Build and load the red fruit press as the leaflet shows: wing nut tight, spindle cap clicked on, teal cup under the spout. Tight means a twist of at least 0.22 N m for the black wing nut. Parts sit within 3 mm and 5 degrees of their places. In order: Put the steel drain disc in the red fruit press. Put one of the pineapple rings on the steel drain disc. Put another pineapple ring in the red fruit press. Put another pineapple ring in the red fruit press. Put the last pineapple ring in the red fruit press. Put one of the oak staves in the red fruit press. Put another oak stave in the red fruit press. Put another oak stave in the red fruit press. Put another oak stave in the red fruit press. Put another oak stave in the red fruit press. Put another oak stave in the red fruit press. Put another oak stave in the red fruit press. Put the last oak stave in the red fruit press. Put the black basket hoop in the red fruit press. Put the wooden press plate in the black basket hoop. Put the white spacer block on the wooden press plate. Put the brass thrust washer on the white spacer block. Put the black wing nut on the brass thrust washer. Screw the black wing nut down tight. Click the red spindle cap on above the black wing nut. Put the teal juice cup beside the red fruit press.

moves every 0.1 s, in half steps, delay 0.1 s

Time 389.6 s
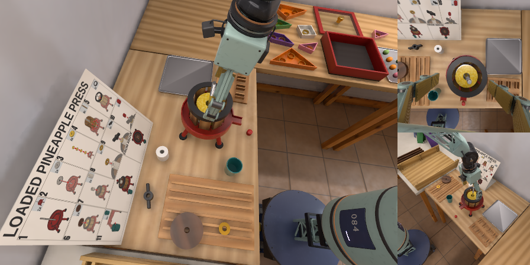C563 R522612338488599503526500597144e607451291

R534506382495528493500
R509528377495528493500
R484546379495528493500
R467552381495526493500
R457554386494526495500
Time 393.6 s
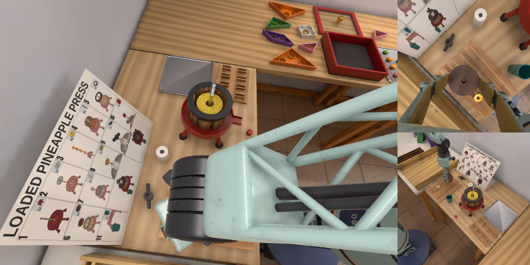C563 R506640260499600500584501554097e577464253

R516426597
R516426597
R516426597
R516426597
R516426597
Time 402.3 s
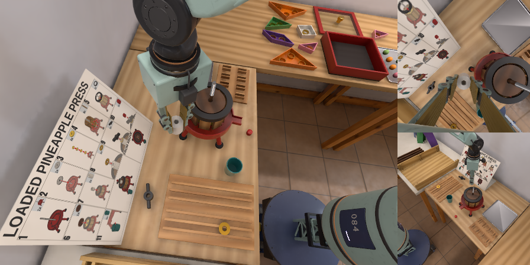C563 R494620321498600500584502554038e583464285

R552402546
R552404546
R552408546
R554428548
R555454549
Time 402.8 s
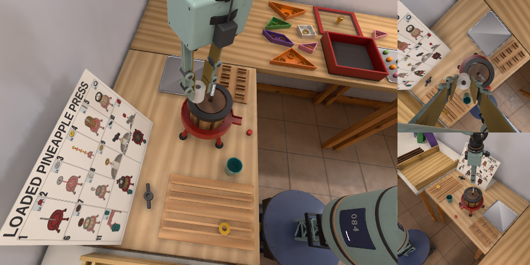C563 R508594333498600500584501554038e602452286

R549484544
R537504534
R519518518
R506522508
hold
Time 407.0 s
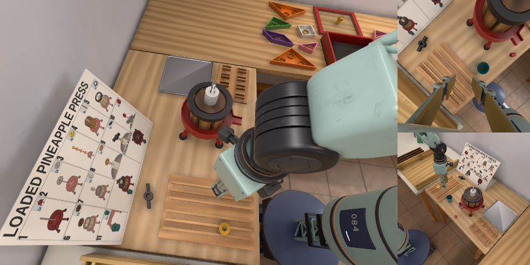C563 R532632274501600502584498554054e596450261

R505560397
R503554416
R503546437
R501536467
R500528487
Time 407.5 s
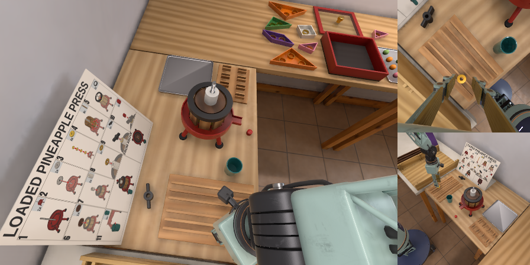C563 R533647250501600502584498554054e585457248

R498516499
R500504500
hold
R500500500499500502500
hold
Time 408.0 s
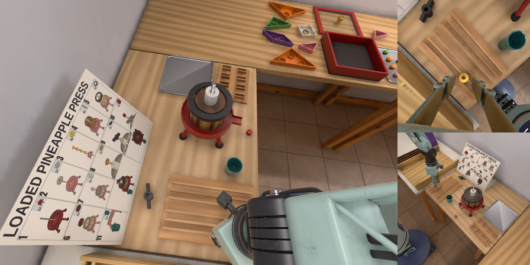C563 R533651249500600500584499554054e582459248

hold
R500512500
R500524500
R499532502
R499528502
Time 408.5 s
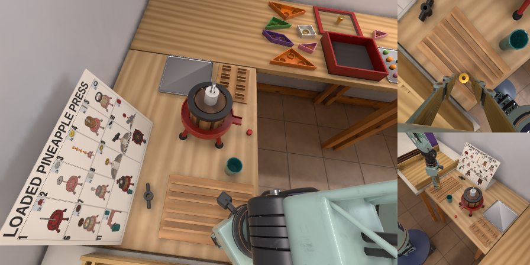C563 R533653249500600500584500554054e580461248

R500520500
R500512500500500500472
R500506500
hold
hold
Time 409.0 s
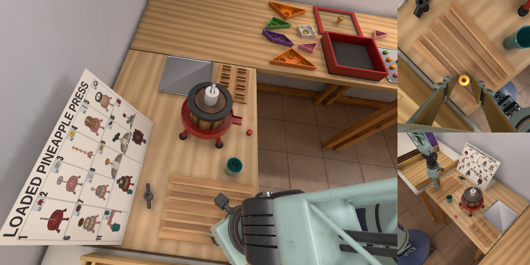C563 R533658249500600500584500554045e576464248

hold
hold
R500500500
R500486500500500500490
R499468504
R498450524
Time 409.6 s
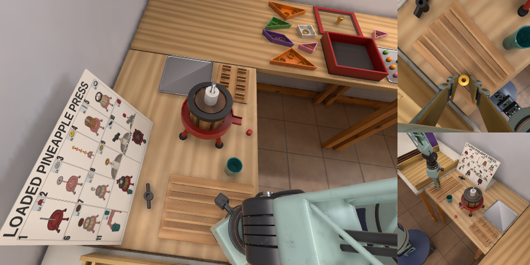C563 R533657249500600500584500554034e577463248

R494440547
R489430572
R486426588
R486426595
R487428596
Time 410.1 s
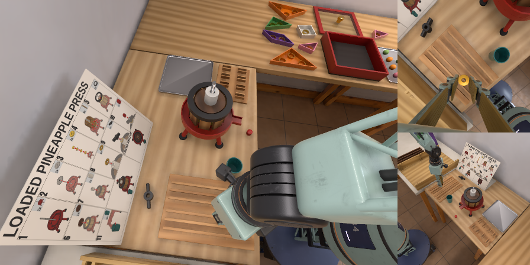C563 R531640263499600499584501554034e590454257

R487426596
R486426598
R484426596
R486428595
R487426596
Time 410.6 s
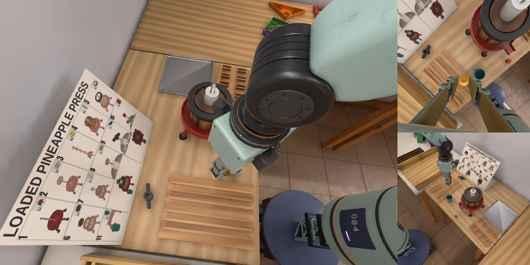C563 R527620288499600498584501554034e603448268

R486426598
R486426598
R486428598503500497500
R485436602
R484448606
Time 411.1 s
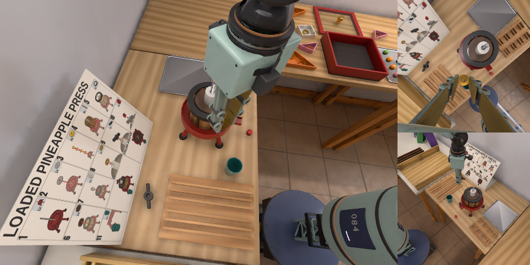C563 R524600314500600498584501554034e610446277

R484470604
R484490596
R488506576
R493512555
R494518529
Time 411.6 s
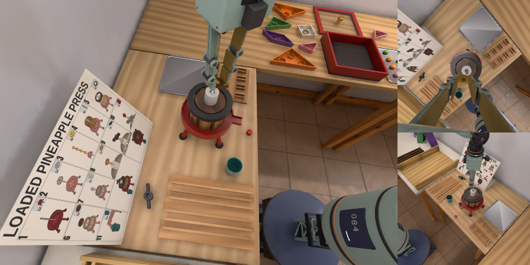C563 R520593339501600497584500554034e607450289

R497520510
R499514502
hold
hold
hold
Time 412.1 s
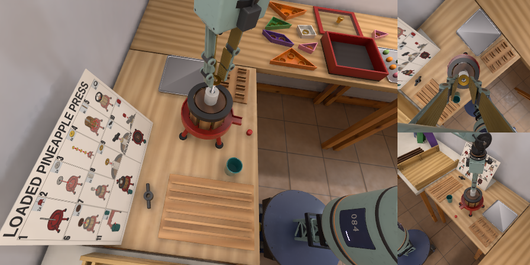C563 R519596343501600500584500554034e606452291

R498508499
R498518499
R498528499
R500532500
R500536500
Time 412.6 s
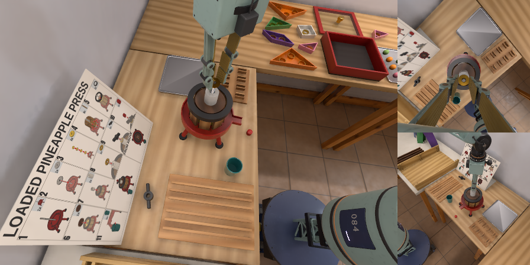C563 R519600343501600499584499554034e604453292

R500540500
R501532498
R500518500500500500514
hold
hold
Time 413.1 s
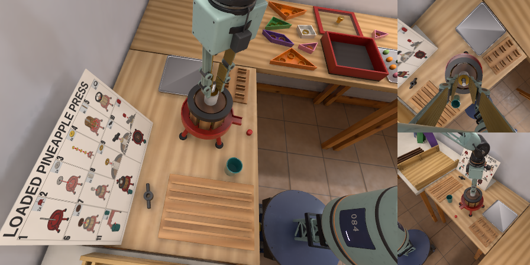C563 R519608343501600499584499554034e601455294

R500500500
hold
hold
R500482500
R498462499500500500540
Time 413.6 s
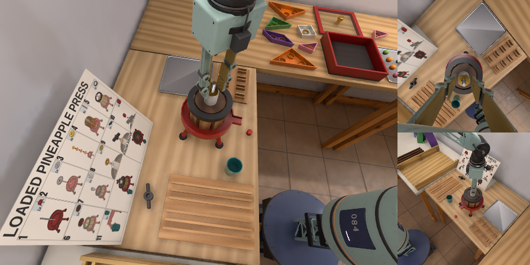C563 R519608343501600499584499554048e601455294

R495434493500496500540
R487426481500490500540
R467442452501474498540
R448476425501460498530
R437522410498454499500
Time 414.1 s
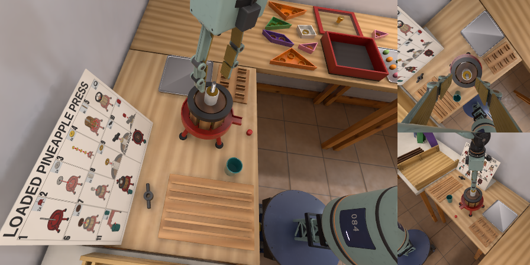C563 R516593338500600500579500561084e605451288

R436552408498454499500
R437572410499456502500
R440580413499460502500
R444584417497462503500
R443586416497462503500
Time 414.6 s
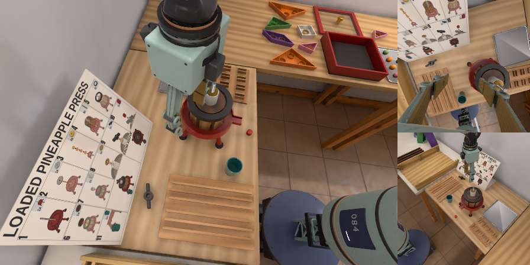C563 R500606314502600501548498588099e591457279

R443584416497462503500
R443584416497462503500
R443584416496462505500
R443584416496462505500
R445582420499462504500
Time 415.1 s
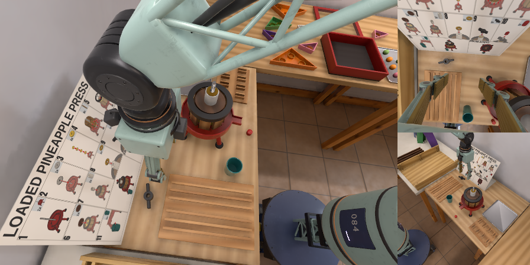C563 R484628292502600501515499599099e572470271

R446580424499464504500
R456568437498472506500
R469558453496480505500
R482542475497488503500
R492530491
